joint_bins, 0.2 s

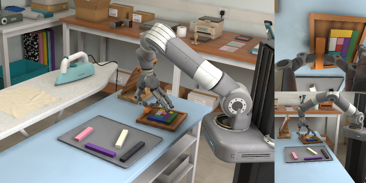R joints 12 52 -62 104 25 75 99, 329 -430 841, -11 8 -99, -84 53 14, 17, tips 0 -22 158, 30 110 168, 0 18 160, -30 111 168. Torso joints 686. Base. Camera 654 1381 1698, -13 -91 -39, -99 12 5

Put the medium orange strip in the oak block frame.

135 128 129 133 131 122 120 3 128 128 128 128 128 128 128 128 128 128 128 128 128 128 128 128
